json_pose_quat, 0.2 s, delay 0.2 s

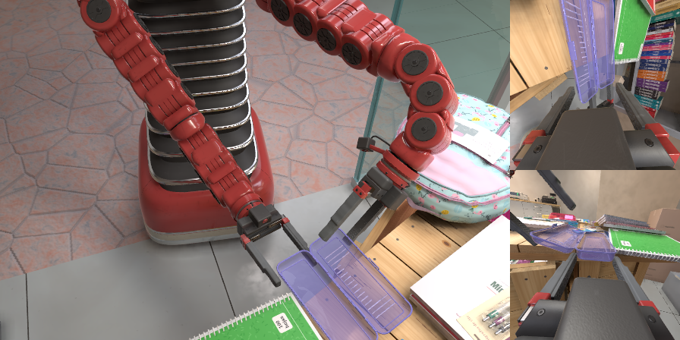R 748 139 -4, 92 39 0, 39 -92 1, 70. L 729 221 56, 29 -64 -71, 28 -65 71, 80. Camera 1188 -2 766, -66 10 -74, 15 99 0
{"right": {"position": [0.748, 0.139, -0.004], "rotation": [0.139, -0.693, -0.143, -0.692], "gripper": 0.070}, "left": {"position": [0.729, 0.221, 0.056], "rotation": [0.374, 0.904, 0.191, 0.084], "gripper": 0.080}}

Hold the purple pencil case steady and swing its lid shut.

{"right": {"rotation": [0.139, -0.693, -0.144, -0.693], "gripper": 0.067}, "left": {"position": [0.754, 0.206, 0.106], "rotation": [0.360, 0.897, 0.213, 0.140]}}
